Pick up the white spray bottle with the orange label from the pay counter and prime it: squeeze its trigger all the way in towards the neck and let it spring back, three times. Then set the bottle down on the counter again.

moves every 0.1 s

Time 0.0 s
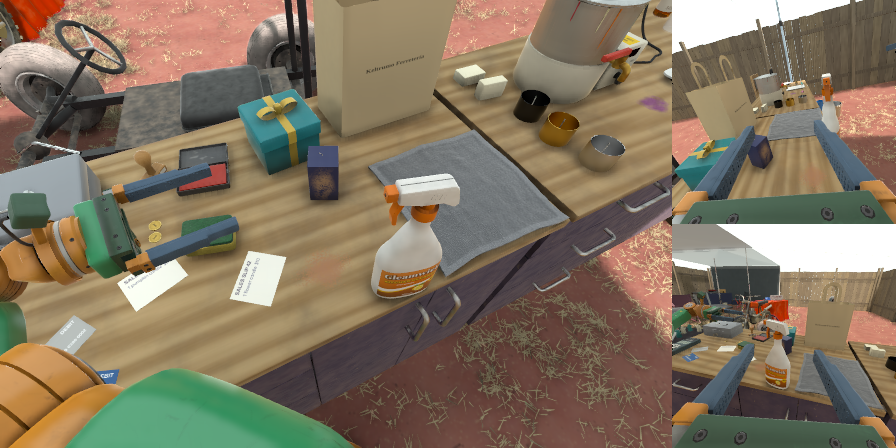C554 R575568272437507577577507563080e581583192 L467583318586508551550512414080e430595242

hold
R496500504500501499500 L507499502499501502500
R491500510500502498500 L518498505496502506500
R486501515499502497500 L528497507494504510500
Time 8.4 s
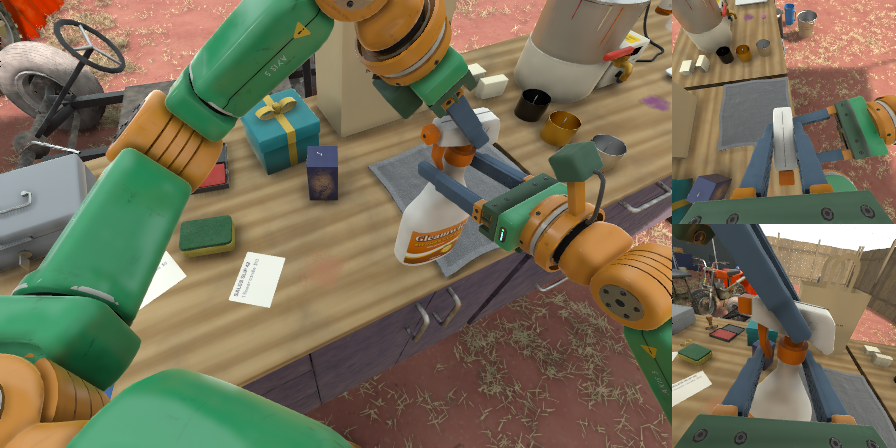C555 R534577330454524585587495549047e582586237 L540566327560577524537500407024e464552305

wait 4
R499498497
R499497497
hold
hold
R499498498
R498498498
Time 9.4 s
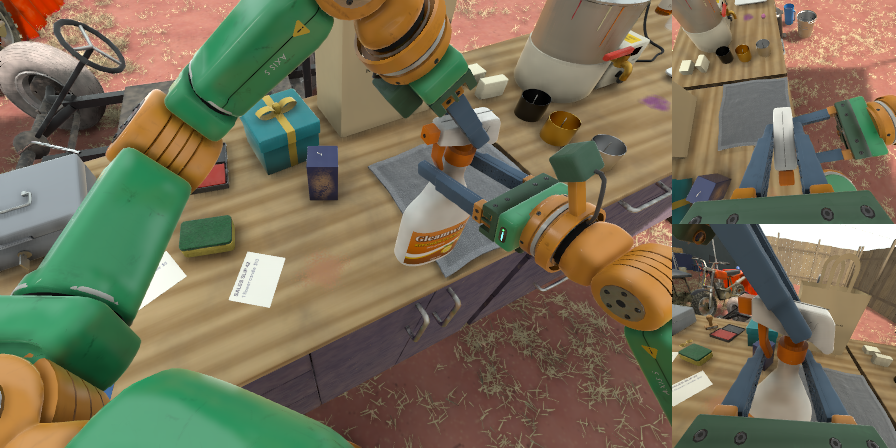C555 R534577329454524585587496549047e582586237 L540566327560577524537500407024e464552305

R496498496
R493498495500500500525
L500499499501499499500
R499499498500501500500
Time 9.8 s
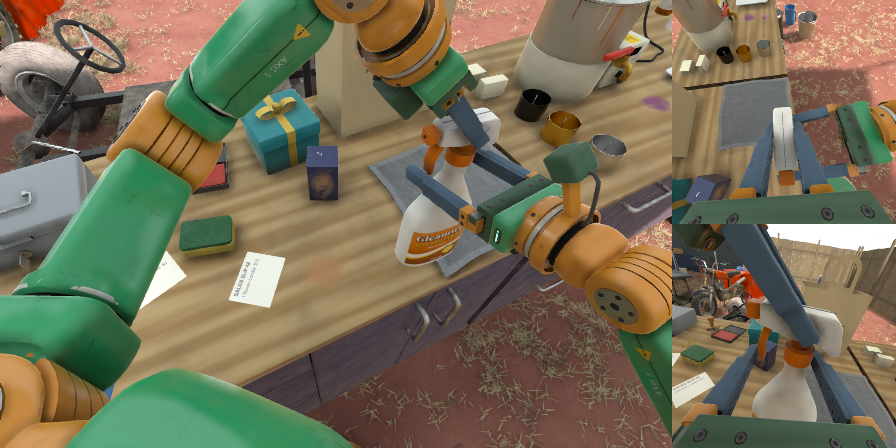C555 R532576329454524585587496549070e581587238 L540566327560576524537500407024e464552305

R499500498
R499500498
R502500499
R505500500500500500460
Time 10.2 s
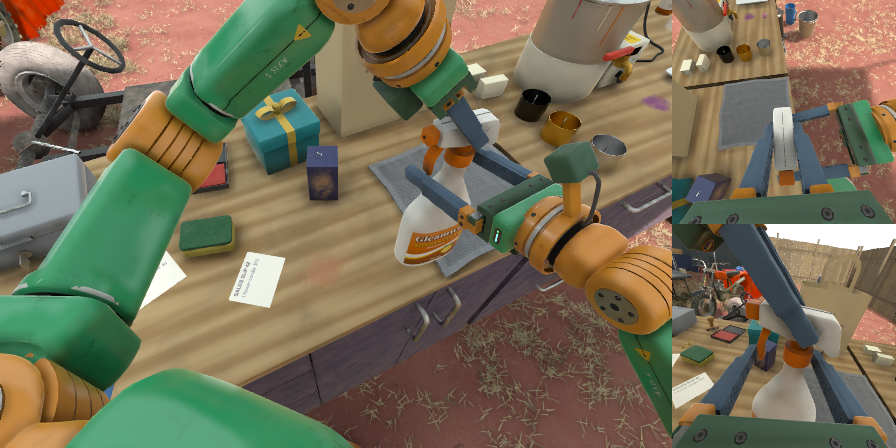C555 R533576329454524585588496548072e582587238 L540566327559577524538500407024e464552305

R504499500500500500460
R501499499500500500460
hold
hold
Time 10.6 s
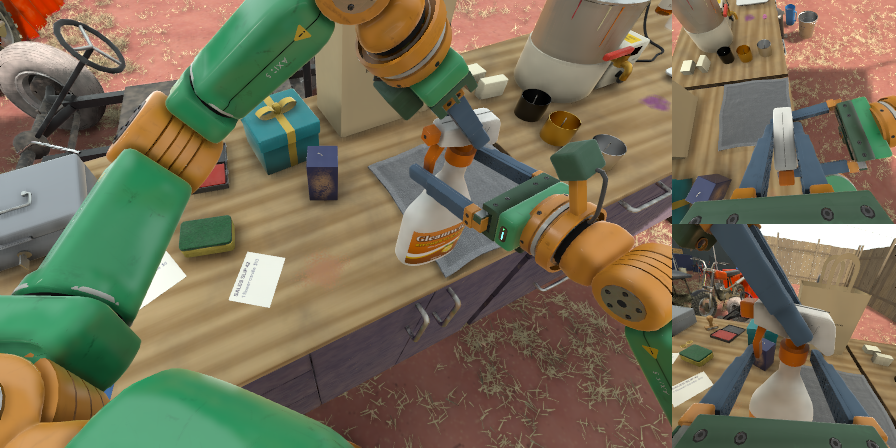C555 R534576329454524585587496548072e582586238 L540566327560576524538500407024e464552305

hold
R501499499501501500460
R499498498501500500490
R498499498500500500490
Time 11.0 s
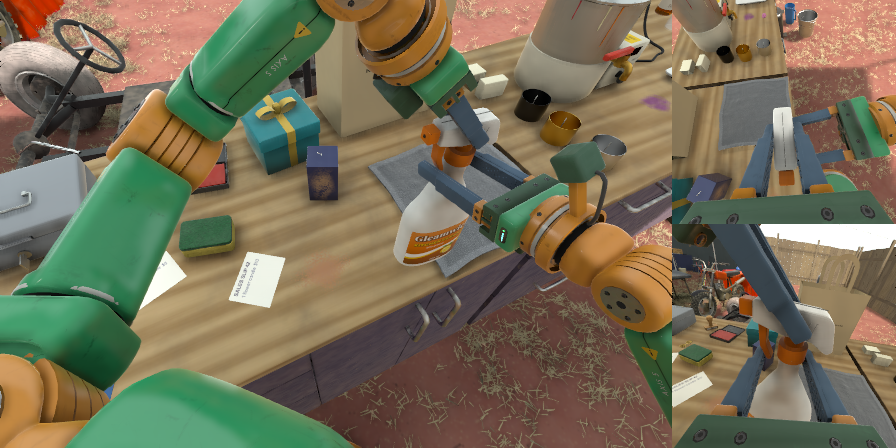C555 R534577329454524585587496549047e582586237 L540566327559577524537500407024e464552305

R496499497500500500490
R493498496500500500525
hold
R495498497
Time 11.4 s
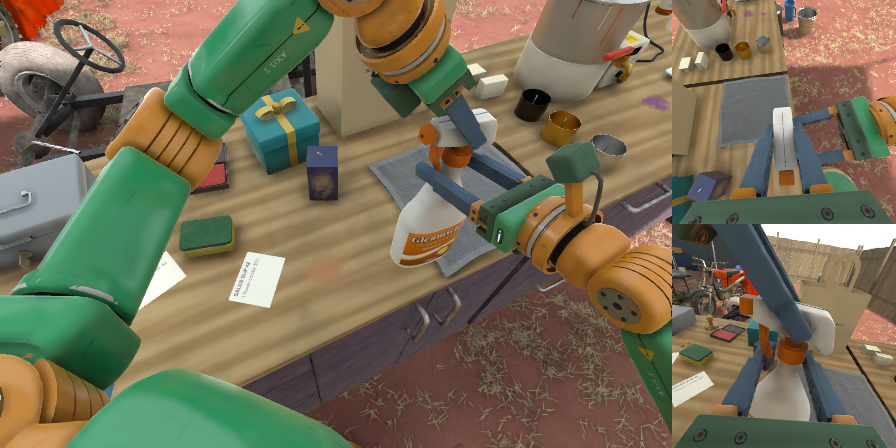C555 R533577329454525585587496548047e582586238 L539566326558578523537500407024e465551305

hold
hold
hold
hold
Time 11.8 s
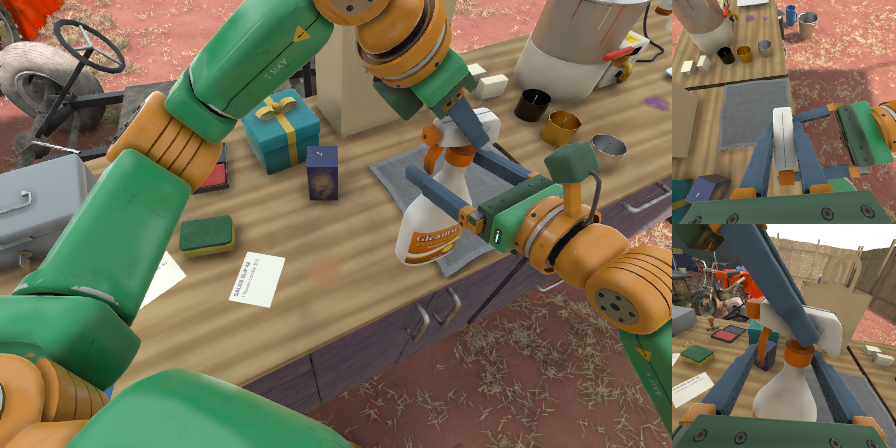C555 R532576329454524585587496548072e581587238 L540566327560576525538500407024e464552305

hold
hold
R502499499
R505499500500500500460
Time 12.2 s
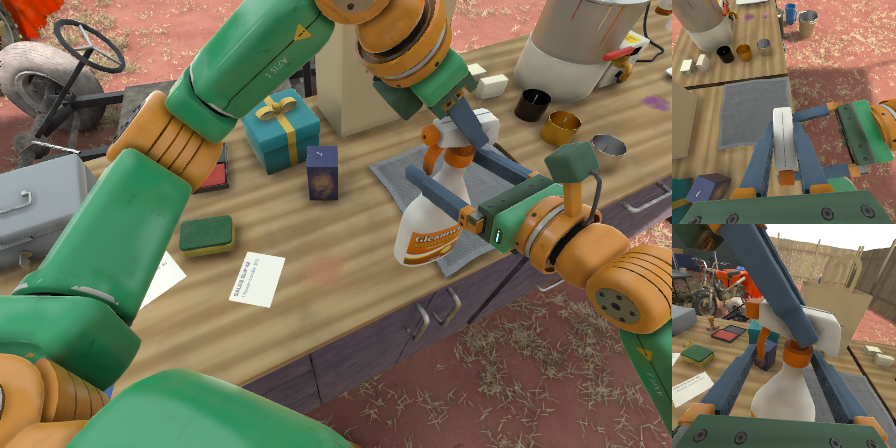C555 R533576329454524585587496549072e582586238 L540566327560577524538500407024e464552305

R503500500500500500460
R501500499500501500460
R499498498500500500490
R499498498500500500490
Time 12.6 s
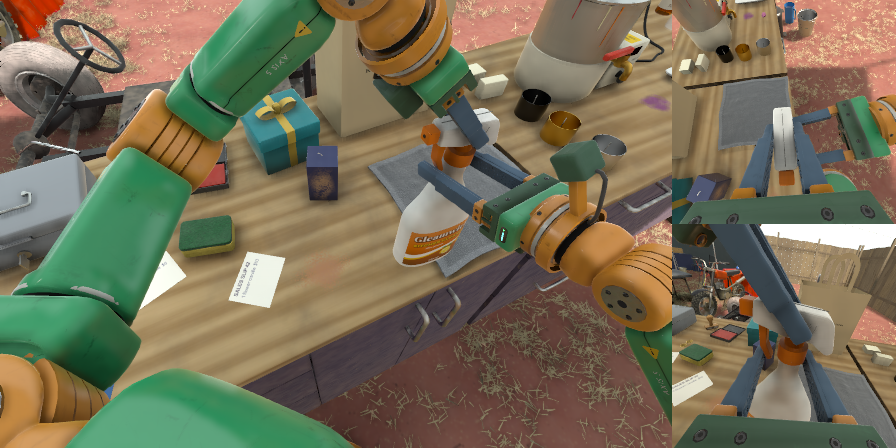C555 R534577329454525585587496549048e582586237 L540566327559577524537500407024e464552305

R499499499501501500490
R499499499501501500490
hold
hold
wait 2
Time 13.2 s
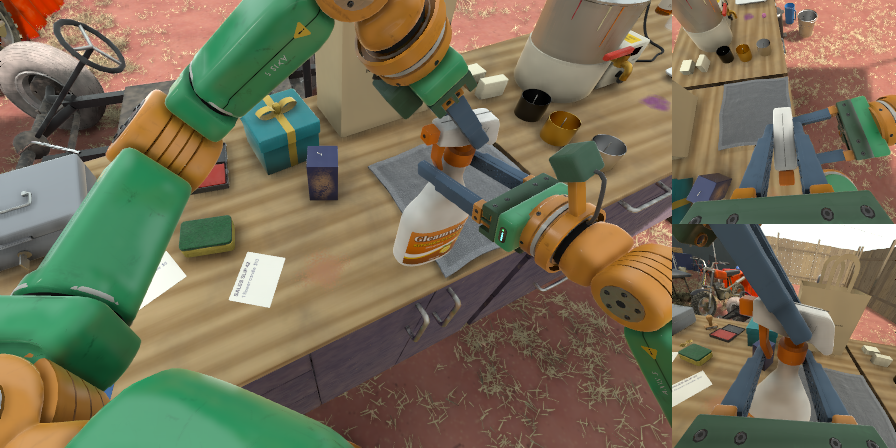C555 R534577329454524585587495549047e582586237 L540566327559577524537500407024e464552305

R499498498500500501532
hold
R501499499500501500500
hold
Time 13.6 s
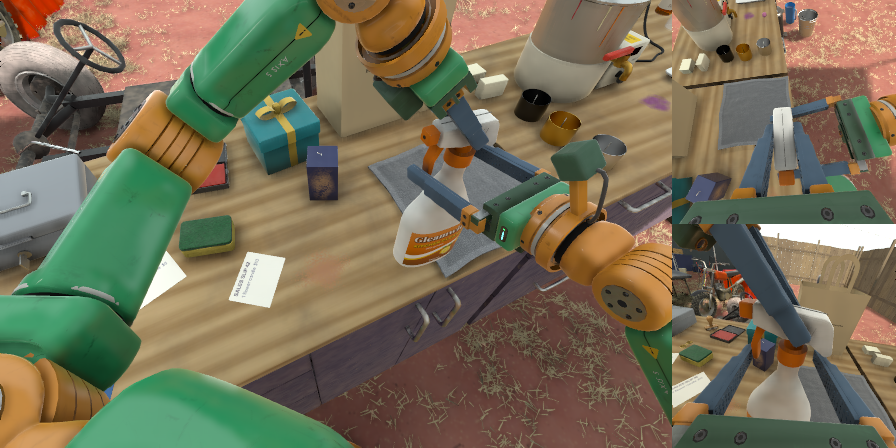C555 R534576329454524585587496549079e582586238 L540566327559577524538500407024e464552305

R502498490
R507494476
R515490465
R524488459
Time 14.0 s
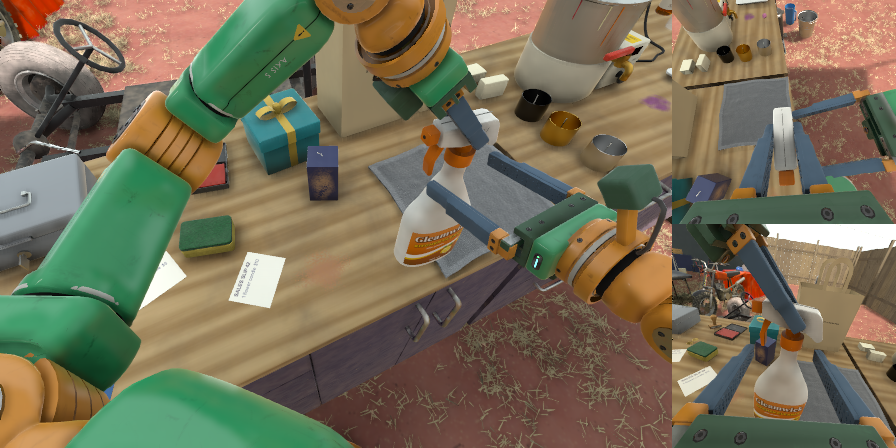C555 R539573318454524586588496548079e587584229 L540566327560577524537500407024e464552305

R528487458 L495500493500501500500
R529487458e524454444 L487505485500504500500
R524489465 L484509483500506500500
R512492477500499499500 L486511487500506500500
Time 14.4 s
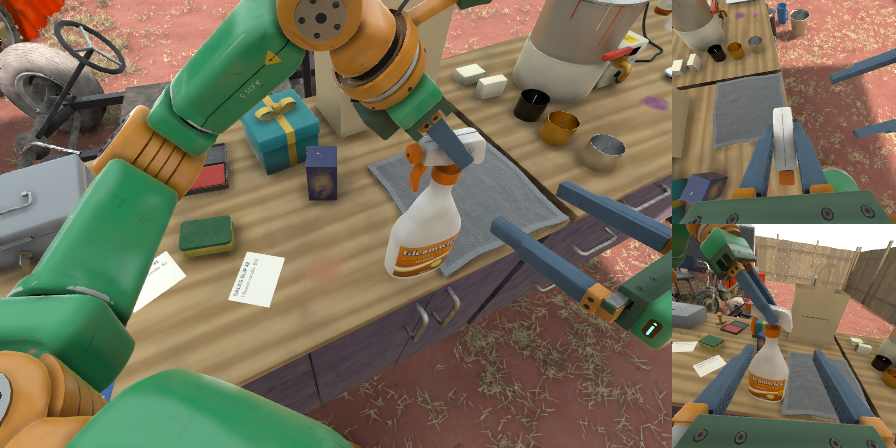C555 R551569303454524585588497548079e596565207 L536570322561576520531500405024e459555306

R506495485 L489511491500505500500
R507496487e494506485 L490511492500504500500
R508497487e491522488 L491513491500504501500
R504497490 L493516492500505501500
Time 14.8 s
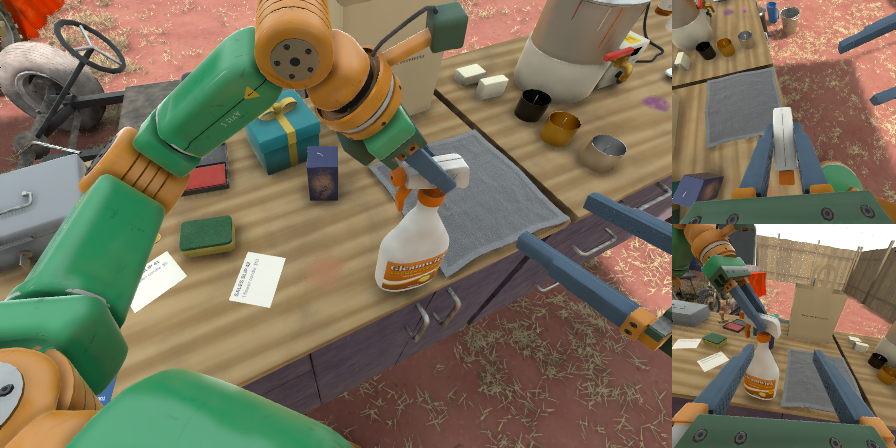C555 R555567298454524585587496548079e595565199 L533577319563576516525500403024e454560304

R500499495 L495518493500505500500
L496514496500503500500
L496509498
hold
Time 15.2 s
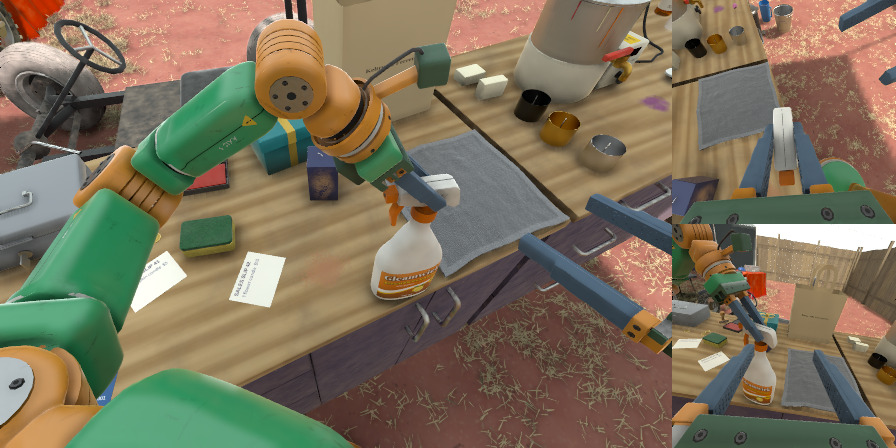C555 R555567298454524585587496548079e595566199 L532582318563576514521500402024e451565303

R499499498 L498500498
L499500499
hold
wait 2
R499500499
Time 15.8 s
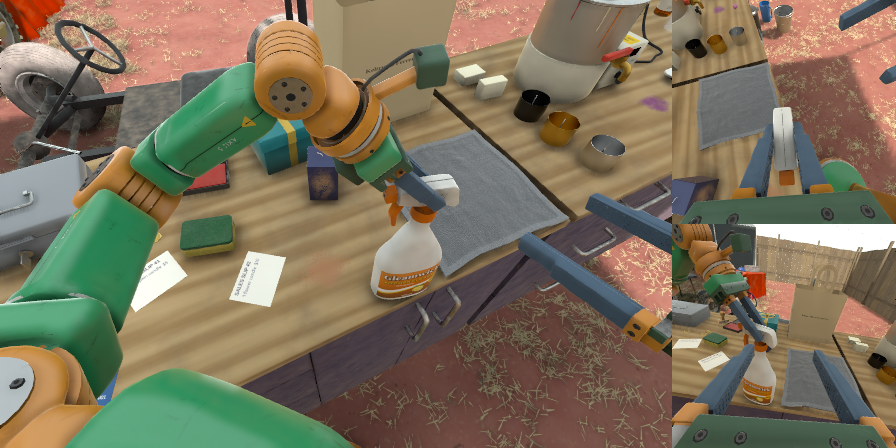C555 R555567298454524585587496548079e595566199 L532583318563576514521500402024e451565304

R499501500
hold
hold
L498498499500500500500
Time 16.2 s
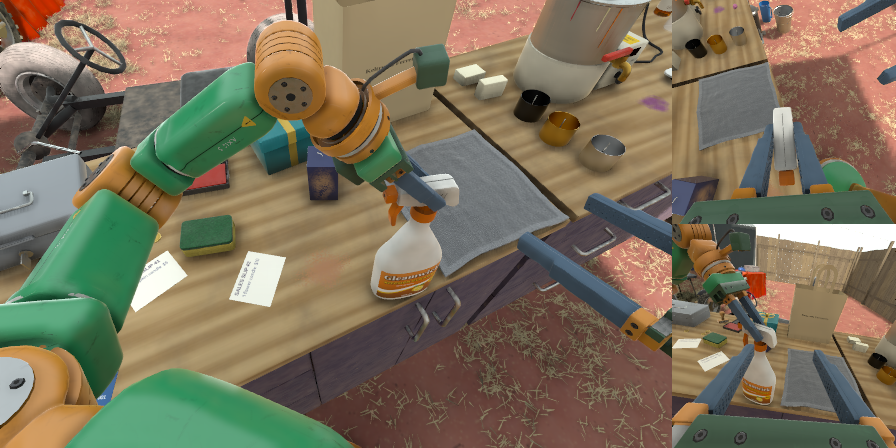C555 R555568299454524585587496548079e595566200 L532583318563576514521500402024e451565304

hold
hold
hold
hold
L499500499500500500540
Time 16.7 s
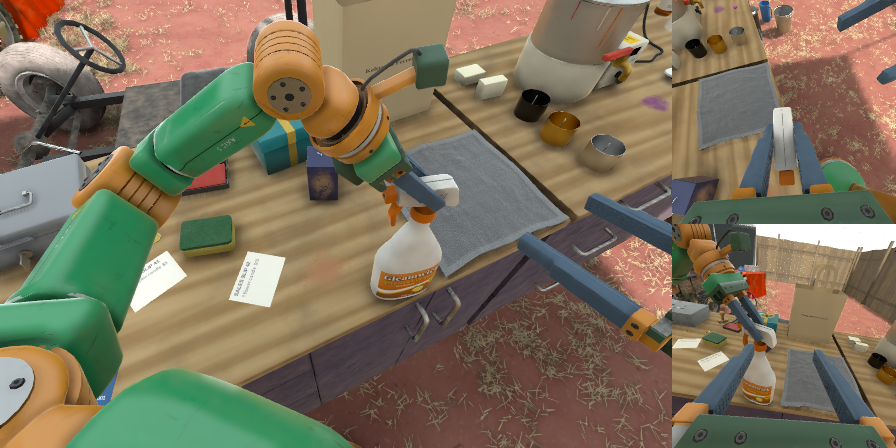C555 R555567299454524585587496548079e595566199 L532582318563576514521500402024e451565303

L499500499500500500540
L499500499500500500540
L499500499500500500528
hold
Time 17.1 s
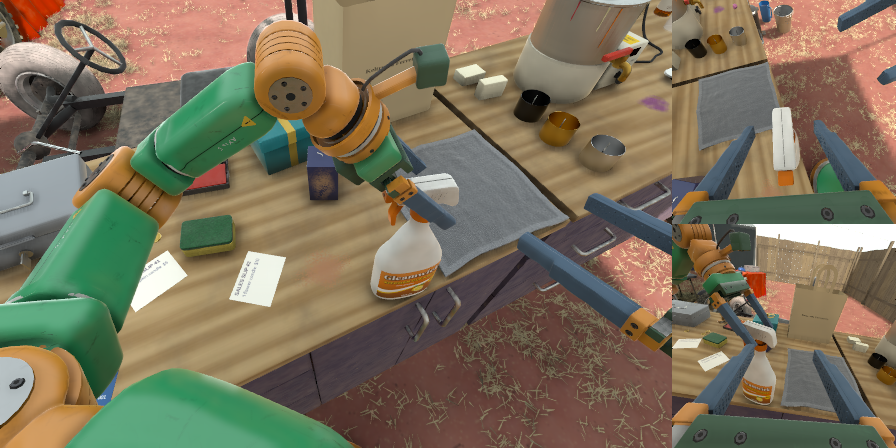C555 R555567299454524585587496548079e595566200 L532582318563576514521500402079e451565304

hold
L495496498
L488487497500500501500
L481478495
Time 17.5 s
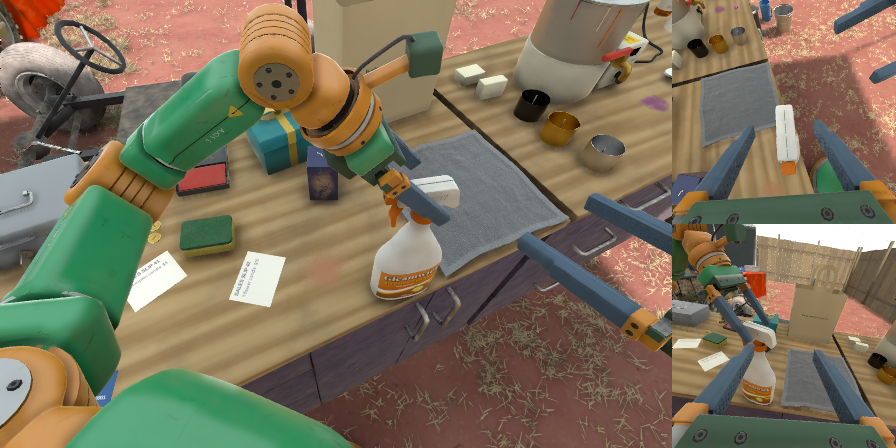C555 R555567299454524585587496548079e595566199 L529580318563577514521500402079e450563304

L475472494
L473470493
L473469493
L475471494
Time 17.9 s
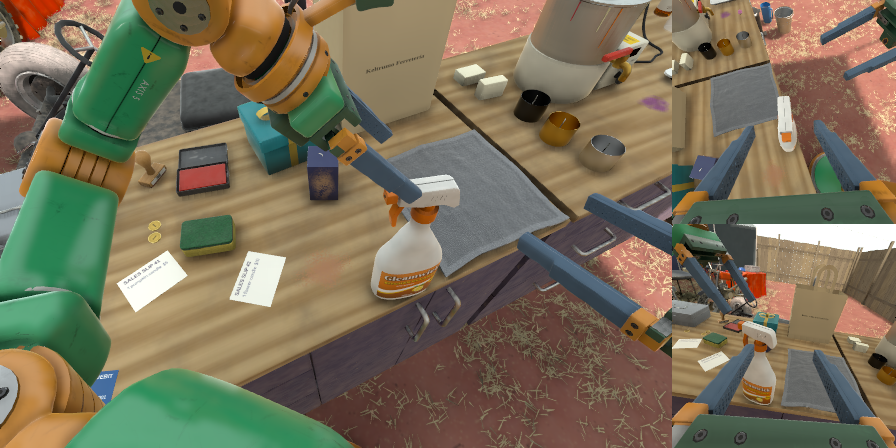C555 R555567299454524585587496549079e595566200 L517565315563577514521500402079e444556303

L479476494
L485483495
L493492498
L498498499
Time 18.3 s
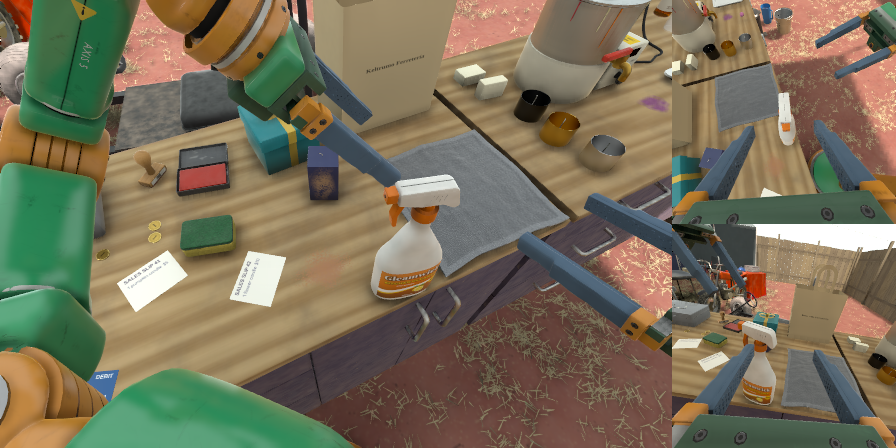C555 R555567299454524585587496548079e595566200 L512559314563577514521500402079e442552303

hold
hold
hold
R499499498
hold
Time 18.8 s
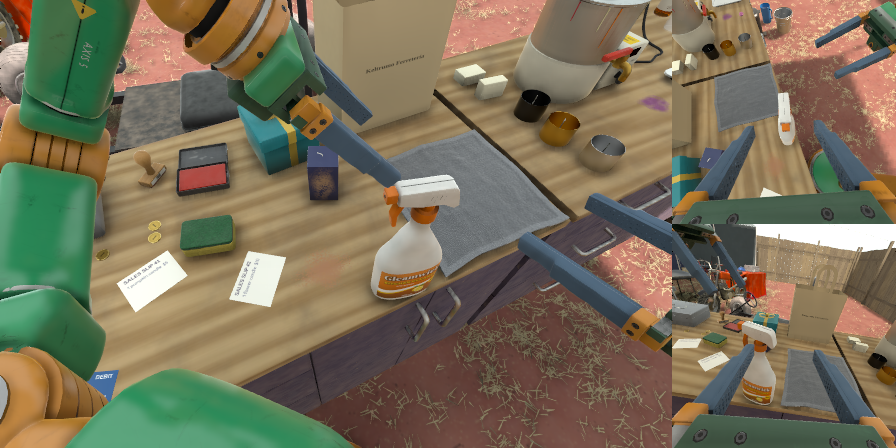C555 R555567299454524585587496548079e595566200 L512559314563577514521500402079e442552303

L499499499
hold
hold
hold
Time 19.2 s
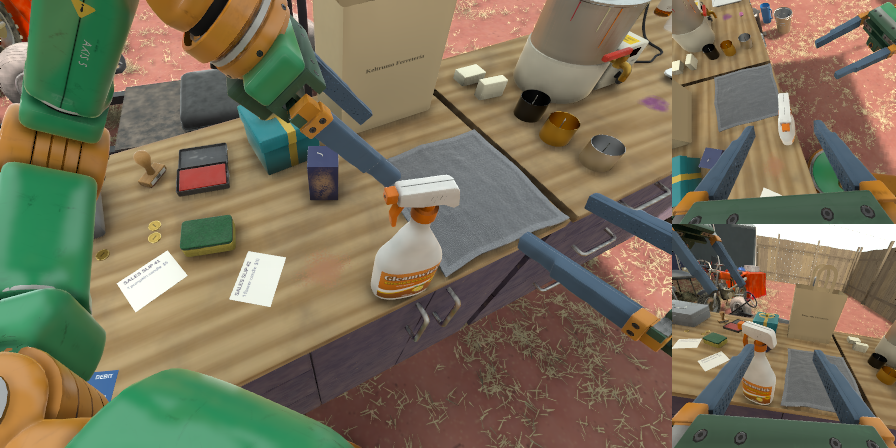C555 R555567299454524585587496548079e595566200 L512559314563577514521500402079e442552303

hold
hold
hold
hold
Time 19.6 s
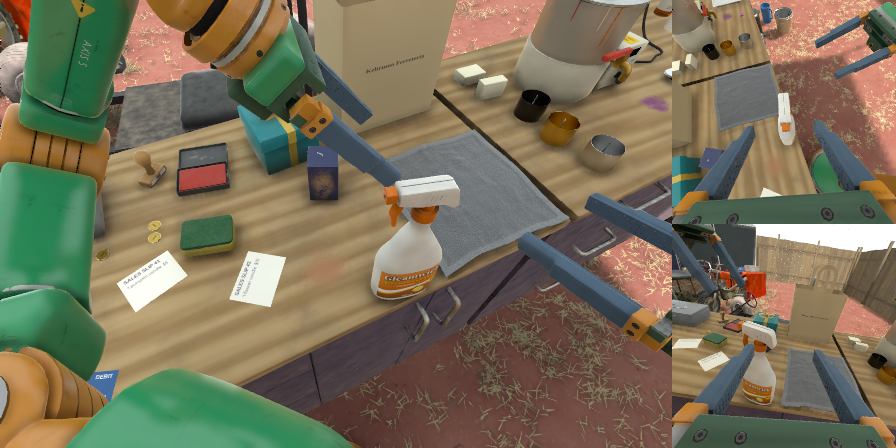C555 R555567299454524585587496548079e595566200 L512559314563577514521500402079e442552303

done
